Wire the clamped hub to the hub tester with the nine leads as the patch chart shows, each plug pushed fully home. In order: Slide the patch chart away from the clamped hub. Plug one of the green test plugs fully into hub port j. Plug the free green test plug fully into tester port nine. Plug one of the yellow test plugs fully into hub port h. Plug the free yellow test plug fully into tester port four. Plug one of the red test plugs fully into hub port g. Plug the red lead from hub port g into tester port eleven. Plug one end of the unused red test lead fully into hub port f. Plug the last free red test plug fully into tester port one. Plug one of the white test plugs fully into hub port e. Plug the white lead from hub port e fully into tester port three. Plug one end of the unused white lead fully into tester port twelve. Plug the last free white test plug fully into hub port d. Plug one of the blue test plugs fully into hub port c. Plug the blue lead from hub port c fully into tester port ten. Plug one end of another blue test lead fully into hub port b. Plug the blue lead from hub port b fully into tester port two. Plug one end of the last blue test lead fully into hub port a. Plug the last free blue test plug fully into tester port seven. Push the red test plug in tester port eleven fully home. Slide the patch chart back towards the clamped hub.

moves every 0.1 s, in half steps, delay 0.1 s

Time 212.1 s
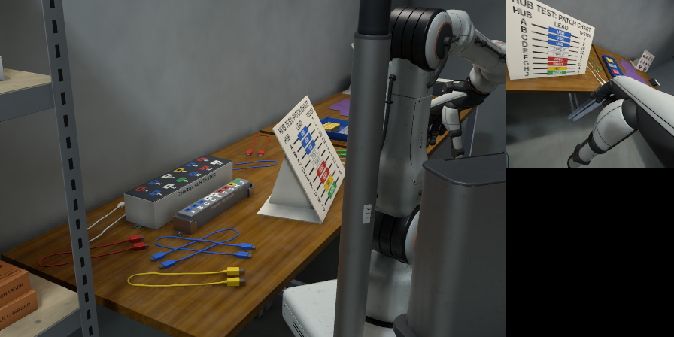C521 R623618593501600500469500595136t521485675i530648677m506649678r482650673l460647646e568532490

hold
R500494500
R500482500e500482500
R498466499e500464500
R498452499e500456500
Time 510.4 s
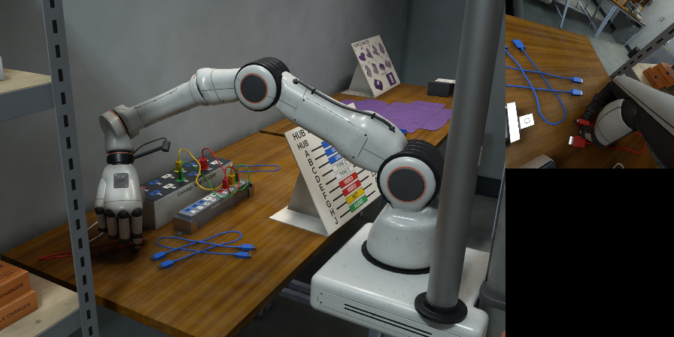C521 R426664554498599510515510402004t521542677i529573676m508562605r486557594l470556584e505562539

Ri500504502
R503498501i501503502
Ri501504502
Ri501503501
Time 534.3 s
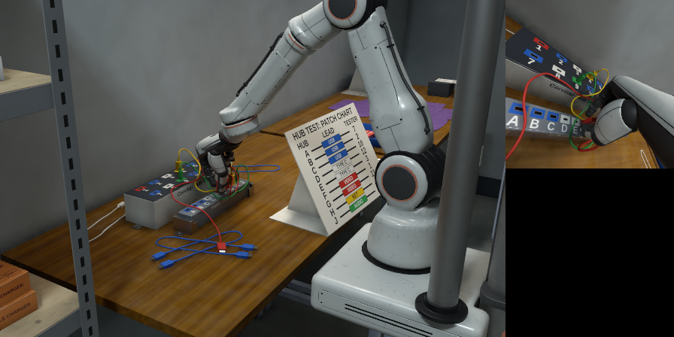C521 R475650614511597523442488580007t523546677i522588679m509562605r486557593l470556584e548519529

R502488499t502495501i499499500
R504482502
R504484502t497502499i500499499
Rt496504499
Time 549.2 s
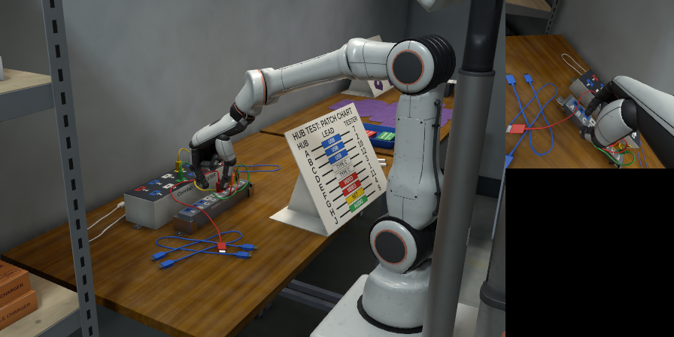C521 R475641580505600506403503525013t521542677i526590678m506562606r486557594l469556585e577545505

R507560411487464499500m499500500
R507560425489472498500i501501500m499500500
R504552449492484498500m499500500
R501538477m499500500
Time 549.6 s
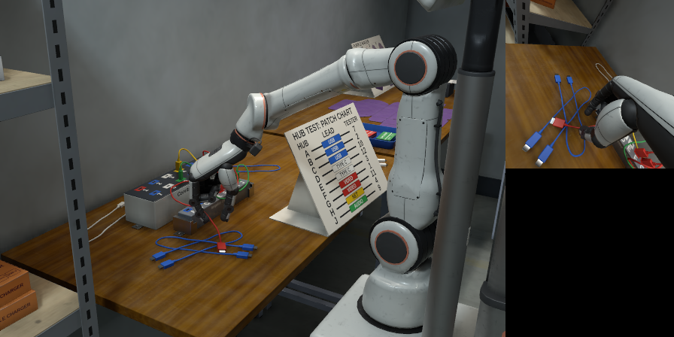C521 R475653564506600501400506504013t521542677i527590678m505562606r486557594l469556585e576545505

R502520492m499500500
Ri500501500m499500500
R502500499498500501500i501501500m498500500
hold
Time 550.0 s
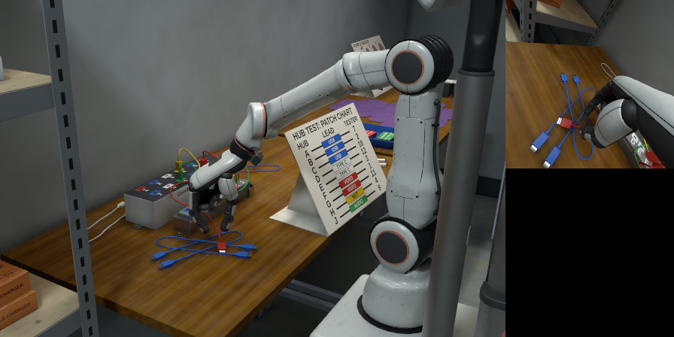C521 R475656562506600500400506503013t521542677i528590678m504562606r486557594l469556585e576545506

hold
R507504486501498502500m499499500
R516512470499496503500i500501501m498499500
R522518461499496503500i501501501
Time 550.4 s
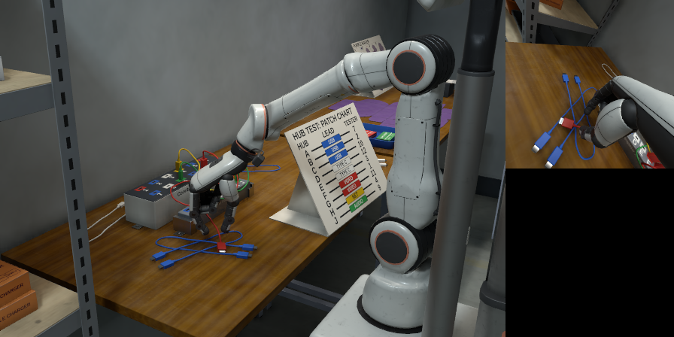C521 R477658559505600500400505502013t521542677i529591678m502562606r486557594l469556585e577545505

R520520465501496502500i501500500
R513520477m498500500
R506518491
R502516499498500501500i500501500
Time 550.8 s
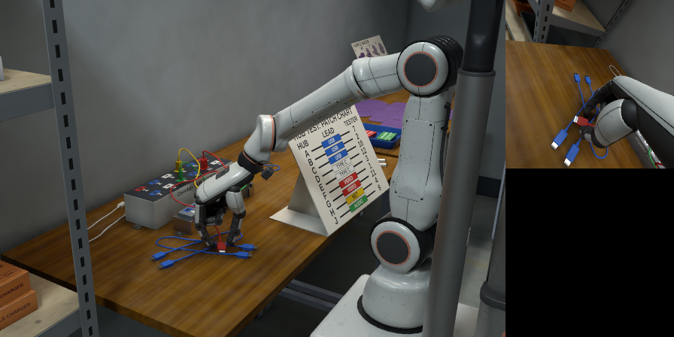C521 R480662554504600501400504500013t521542677i531590678m501561606r486557595l469556585e580545503

R500512500r500500499
R501506502
Ri498501500m501500500
Ri495501500m502500500
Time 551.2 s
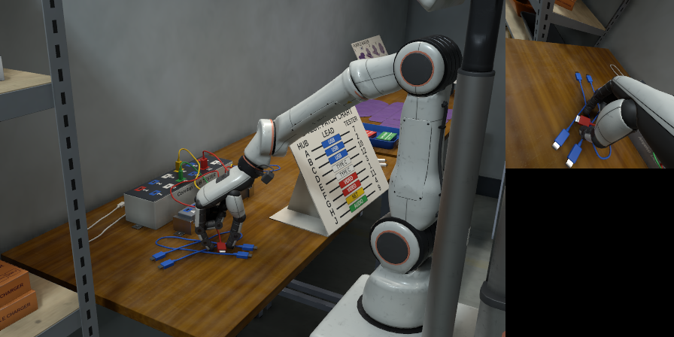C521 R479664554503600500400503500013t521542677i531591678m501561606r486557594l469556585e579545503

Ri493501500m503500500
Ri493500500
Rt500501500i493504500m503501500
Rt500505500i497499500
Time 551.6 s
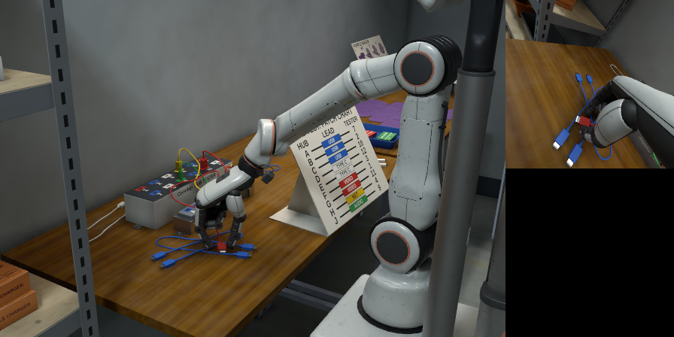C521 R479664554503600500400503500013t521542677i524592678m505560604r486557594l469556585e579545503

R502500499i499498500m502501501
Rt500505500
Rt500504500i500496500m501501501
Rt500504500
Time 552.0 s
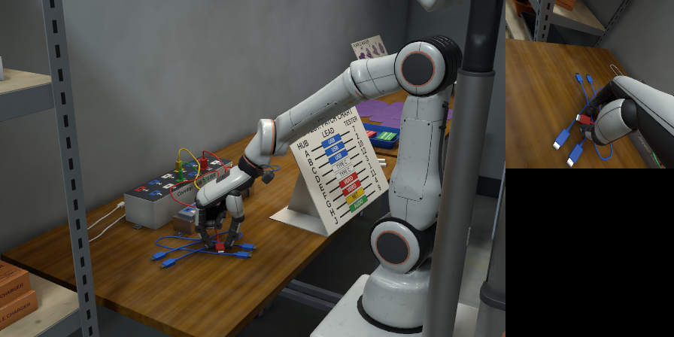C521 R479664554503600500400503500007t522548677i523592678m507561605r486557594l469556585e579545503

R501500502t500504500i499496500
Rt500504500i499495500
Rt500501499i499498499m501500500
R503498501t500506498i500494498m501500498r500501498l501500498
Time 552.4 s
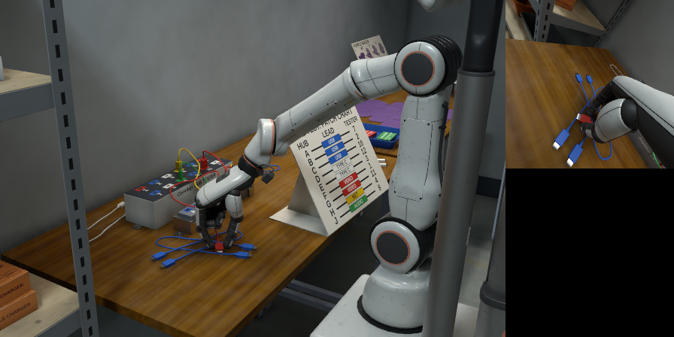C521 R479663554503600500400503500004t522550677i522589679m508562605r486557594l469556585e579545503

R503494501t501511496i501490497m501500495r500500496l501501496
R500482500t501513496i501489497r500500496
R500472500m500500495r500500496l501501496
R500478500i501489497m500500496r500500496l501501497
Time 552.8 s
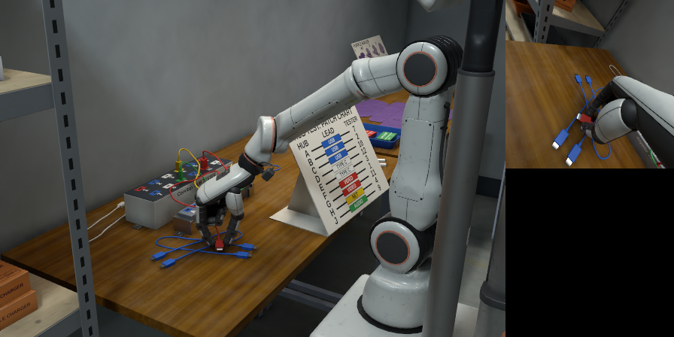C521 R480660554503600500400503500003t522551676i522588678m509562600r486557589l470557580e581546502

R500490500m500500496r500501496l501501497
Rm500500496r500501496l500501497
Rt500512497i502489497m500500496r500501496l500501497
Rm500500496r500501496l500501497
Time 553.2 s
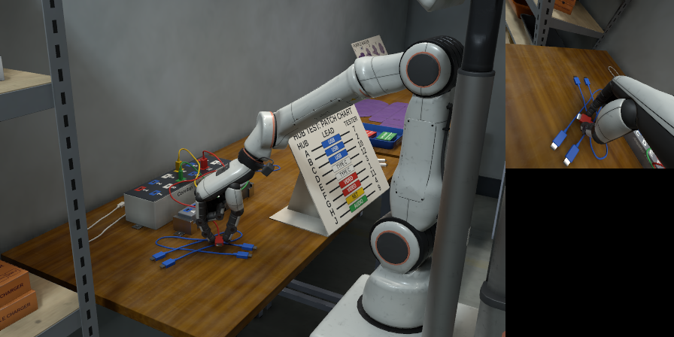C521 R479659554503600500400503500003t522551676i522588678m509562595r486558584l470558576e581546502

R499496484500504500500m500500496r499501496l500501497
R493494458500510500500
R490494439500514500500m500501497r499502498l500501498
R487500431500516500500
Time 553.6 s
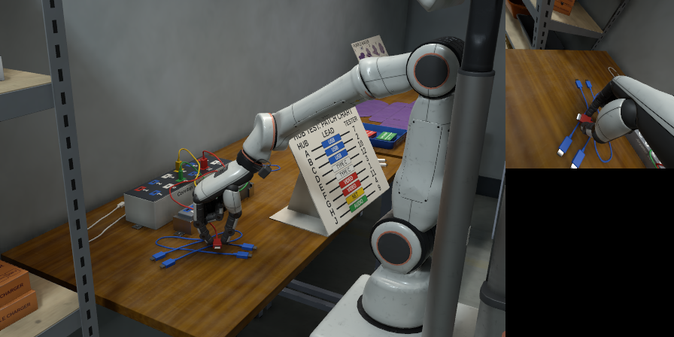C521 R478658546504600500400504507003t521551677i522588678m509563590r486559580l469560573e586546499

R487506434500516500500
R489514442500516500500
R494516463
R499516484498504501500
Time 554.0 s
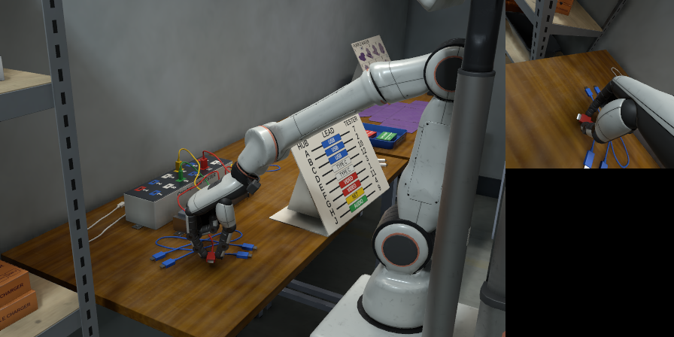C521 R475661534504600500402504517003t521551677i522588678m509563589r485560580l469560572e590546499

R501516497
R500514500
R501508502
R503504501
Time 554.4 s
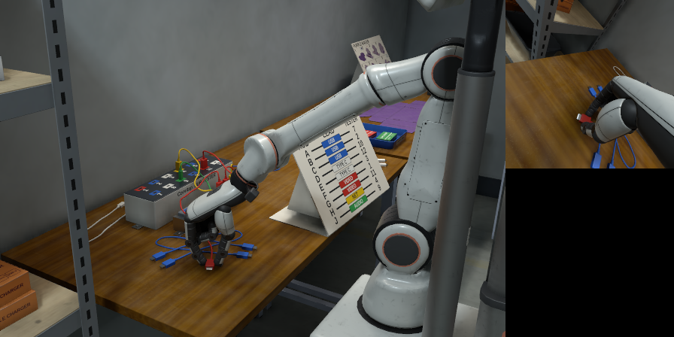C521 R475663534503600499402503518003t521551677i522588678m509563589r485560580l469560572e589546500

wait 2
Rt500508497i501493498
R503502501t500502500i500498500
R503500501t500499500i500501500
Rt500499500i500502500
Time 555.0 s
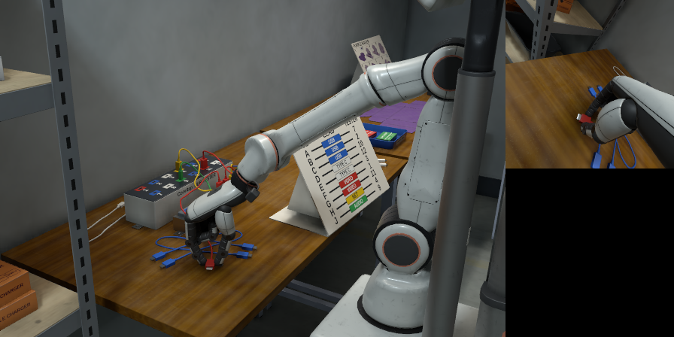C521 R475663534503600499402503518005t521550677i522588678m509563589r485560580l469560572e589546500

Rt500499500i500502500
R500502500t500498500i500503500
Rt501496500i500505500
hold
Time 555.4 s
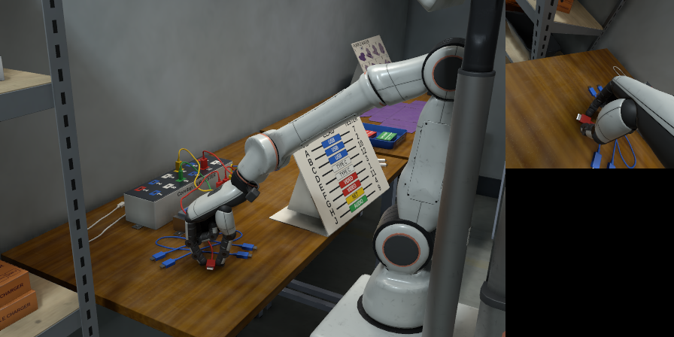C521 R475664534503600499402503518008t521548677i522589677m509563589r485560580l469560572e589546500

Rt500498500i499506501
Rr501500500l499500500
R501498502t500498500i498503501m499499516r501497514l501495512
R498482508502502499500i499498501
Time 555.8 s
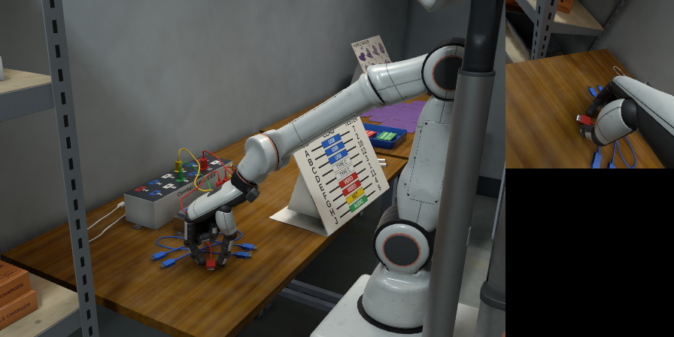C521 R475663533503600499402503518012t521545677i522594678m509562593r486559583l468558575e589546500

R496466519502504499500i500496500
R492462534499508498500t501504499i501496499m500501503r499500502l501500502
R490472546498512497500t500500499i500498500m500500501r499500501l501501501
R493486532501508497500t500499500
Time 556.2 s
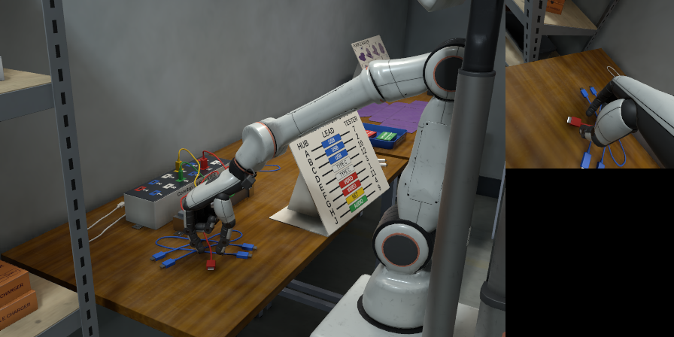C521 R474657540504600498403505523010t522545676i522590678m509562605r486557594l470555584e588546499

hold
R501500502
hold
R501502497
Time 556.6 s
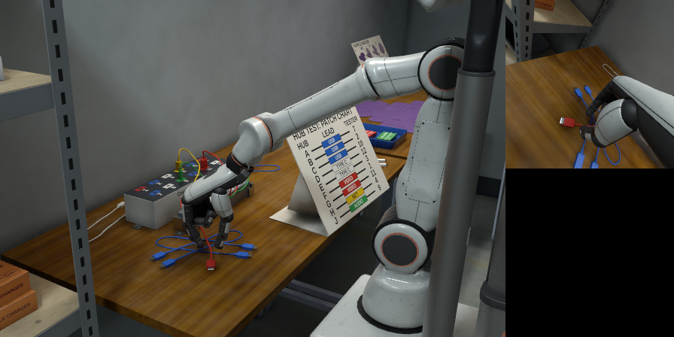C521 R473656542505600499403505524012t521543677i522590678m509562605r486557594l470556585e588546500

R494516477501498502500
R489530462501496504500
R491530472i500499500m499500500
R498520489499498503500
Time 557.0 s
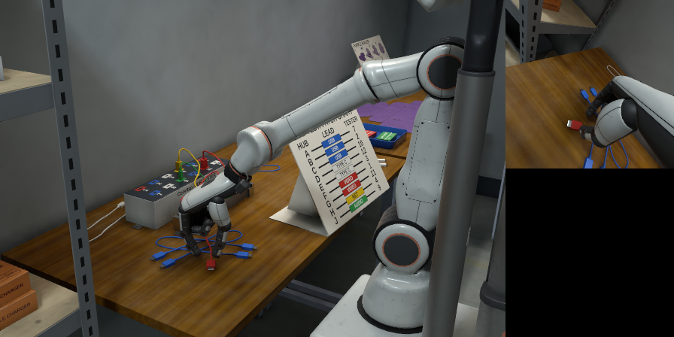C521 R471661536504600500403503522012t521543677i522590679m509562605r486557594l470556585e586546501

hold
R503504501
Rt501500500i501500500
hold
hold
